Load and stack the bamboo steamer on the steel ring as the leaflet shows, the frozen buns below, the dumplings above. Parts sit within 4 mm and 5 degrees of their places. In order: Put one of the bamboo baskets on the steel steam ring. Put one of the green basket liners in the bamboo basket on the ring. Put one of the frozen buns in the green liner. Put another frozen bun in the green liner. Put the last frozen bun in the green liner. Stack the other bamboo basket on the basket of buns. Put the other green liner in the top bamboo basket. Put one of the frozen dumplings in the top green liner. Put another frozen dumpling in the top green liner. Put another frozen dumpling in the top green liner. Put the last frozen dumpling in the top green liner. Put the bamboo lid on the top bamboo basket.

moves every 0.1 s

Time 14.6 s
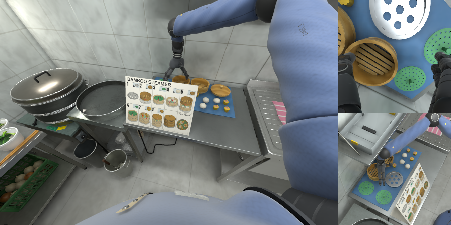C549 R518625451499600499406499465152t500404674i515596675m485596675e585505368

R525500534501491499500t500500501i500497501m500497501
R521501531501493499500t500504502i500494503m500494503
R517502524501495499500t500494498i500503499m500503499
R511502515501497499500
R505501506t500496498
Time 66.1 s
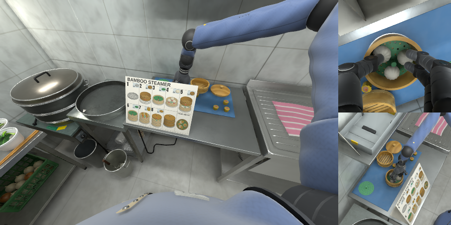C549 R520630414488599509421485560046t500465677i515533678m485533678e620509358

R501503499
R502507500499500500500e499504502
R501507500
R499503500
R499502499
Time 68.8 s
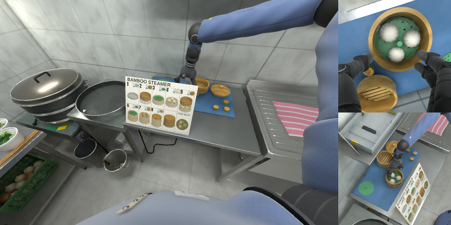C549 R533627425490599506416489554103t500437677i515562678m485562679e622506356

R535496531499491496500t500474499i500526500m500524500e497498501
R536497531499491496500t500477499i500520500m500527498e493498503
R537496532499490496500t500479497i500516498m500522497e490497504
R537497531499490496500i500513497m500513497
R535497531499491496500e490510509
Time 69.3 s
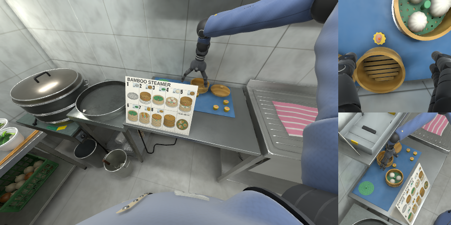C549 R554626443496600502407495537152t500404675i515593676m485594676e619504357

R533499529499493496500e491517511
R530501526499494497500t500498499
R524503520499496498500t500499500
R515502513500498498500
R507500505t500501500
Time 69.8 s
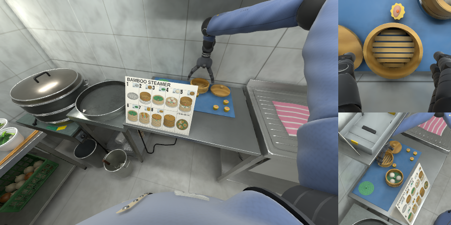C549 R567627454499600500404499529152t500403674i515595676m485595676e615509360

hold
hold
R499499499
hold
hold
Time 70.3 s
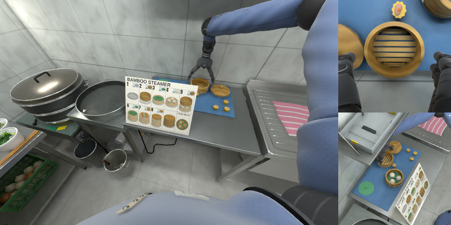C549 R567627455500600500405500530152t500403674i515595676m485595676e615509360

R499506499
R500514498500499500500
R500519498
R499518499
R499513499
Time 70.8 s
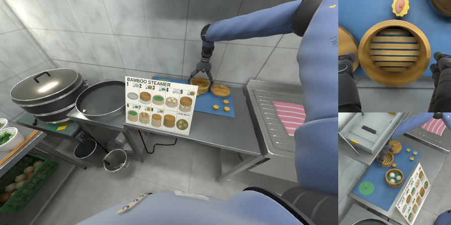C549 R567636455499600500404500529152t500403674i515595676m485595676e615513362

R499508499
R499503498
hold
R499498499
hold
Rt500505503i500496503m500495503
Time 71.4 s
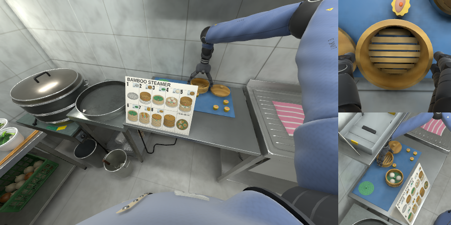C549 R567638455499600500404499529152t500403674i515595676m485595676e616515362

Ri500495503
Rt500505502i500493502m500494502
Rt500503501i500493501m500494501
Rt500498499
Ri500496500m500496500
Rt500502501i500499500m500499500
Rt500510504i500495502m500495502
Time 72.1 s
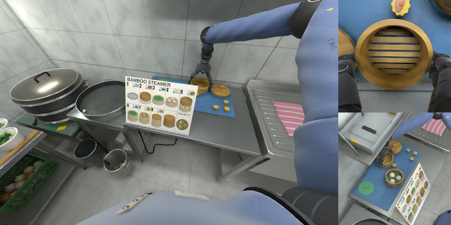C549 R567638455500600500404500529152t500408676i515585678m485585679e616515362

Rt500516506i500490503m500490503
Rt500516505i500487503m500488503
R499497499t500515505i500487503m500488503
R499491499m500488503e498498500
R498482498e498492498
R494471495e498486496
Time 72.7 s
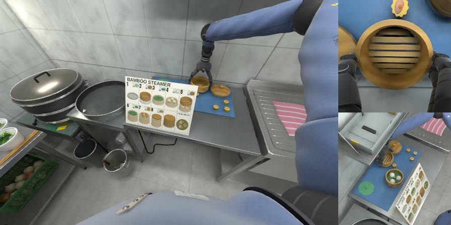C549 R567633454499600500404499529151t500410677i515584679m485584679e616512361

R489462491e498483495
R480461484500500500500e497482495
R472468478e496483495
R466477474
R463483472
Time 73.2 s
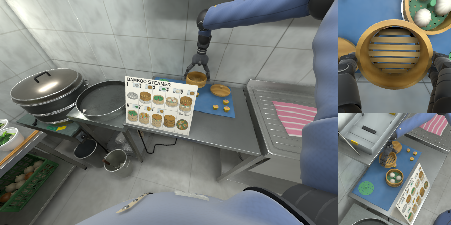C549 R554617444499600501404499529151t500410677i515584679m485584679e616502357

R462490471
R461493470e492496502
R460496469e490497503
R461499470e489500505
R463502472e489503506
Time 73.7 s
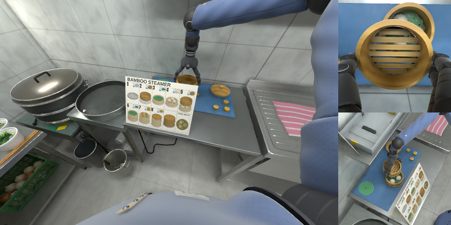C549 R533615428500600501404499529151t500410677i515584679m485584679e612499358

R467505475e490504506
R475506480
R483506486
R491503493
R497500497
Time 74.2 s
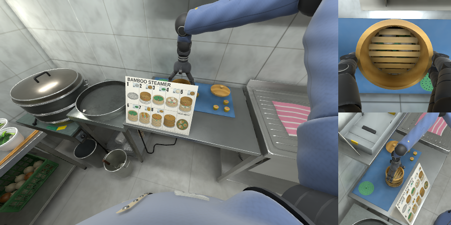C549 R523618421499600500404499529151t500410677i515584679m485584679e608500360

hold
hold
R499502499
R499505499
R500507499
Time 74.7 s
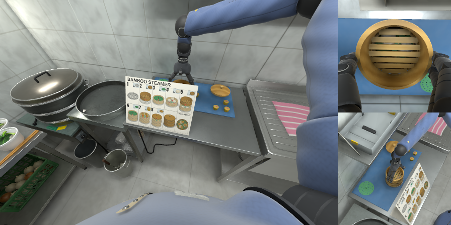C549 R524620421499600500404499529151t500410677i515584679m485584679e609501360

R499506499
R499505499
R499503499
R499501499t500514504i500487503m500488503
hold
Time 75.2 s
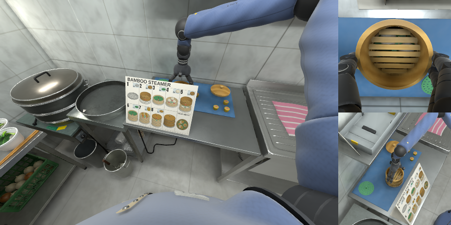C549 R524623421499600500404499529151t500410677i515583679m485584679e608503361

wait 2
Rt500510504i500491503m500491503
Rt500503501i500497501m500497501
R499499498t500499500i500501500m500501500
Rt500498500i500502500m500502500
Rt500498500i500503500m500503500
R499499499
R499498499
R499493499
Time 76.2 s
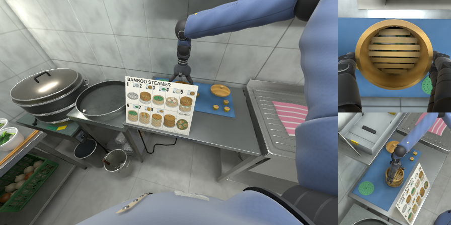C549 R524623421499600500404499529152t500406676i515587679m485588679e609503361

R499487499
R499480499t500502500i500502500m500501500
R499477499t500502501m500502500e498488496
R499484499i500502499
R499494499m500501499
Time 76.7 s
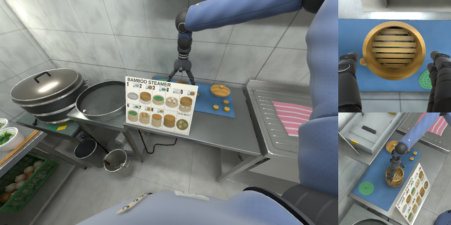C549 R524615421499600500404499529152t500408677i515589678m485590679e609498359

Ri500501500
Ri500501500
R498497499t500504500i500495500m500496500
R496488503t500512500i500488500m500488500
R492481510i500489500m500488500
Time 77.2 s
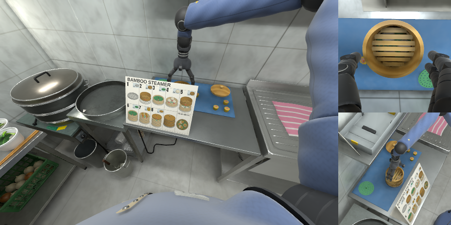C549 R523612422499600500404499529142t500417678i515581679m485580679e608497359

R483484522t500509499i500489499m500489499
R475491533t500507499i500489499m500489499
R471500540t500507500i500489500m500488500e453507517
R470506543t500507500i500488500m500487500e449511517
R471511542t500507499i500487500m500487500e449517517
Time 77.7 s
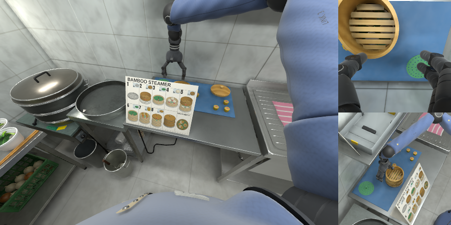C549 R511610440499600499404499529115t500427677i515565678m485564678e588498365

R471514542t500508499i500488500m500487500
R472516540t500508500i500488500m500487500
R473519539t500509500i500488500m500487500
R473522539t500510500i500489500m500495500
R474526538t500510500i500495500m500495500
